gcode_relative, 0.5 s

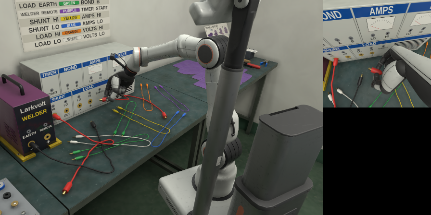R 620 260 100, -21 51 -84, 96 -7 -28, 5, tips 23 46 154, 26 80 157, 9 64 89, -15 61 79, -31 60 72. Base. Camera -485 591 717, 75 -44 -49, -47 -88 8

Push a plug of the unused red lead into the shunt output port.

G91 G1 X-14.6 Y54.8 Z-11.1 A-5.2 B3.5 C-16.5 S0.0
